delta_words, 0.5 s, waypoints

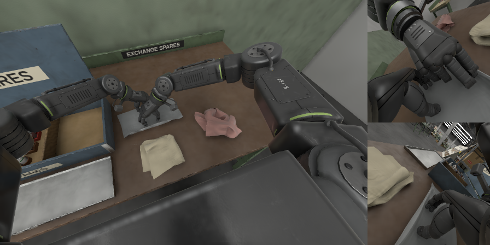R -143 525 331, 0 100 0, -92 0 -40, 41, tips 13 13 105, 20 66 105, 5 66 105, -8 34 55, -18 32 50. L -179 527 400, 0 100 0, -91 0 -41, 41, tips 13 -13 105, 20 -66 106, 5 -66 105, -8 -34 55, -18 -33 50. Base. Head -20 58. Camera 541, 0 85 53, 100 0 0

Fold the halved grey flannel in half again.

R right 1 down 7 near 1 close 1t500500500m500500500r500500499l501500499 L down 4 close 1t500500500i500500500m500499500r500500500l500500500 B500500500
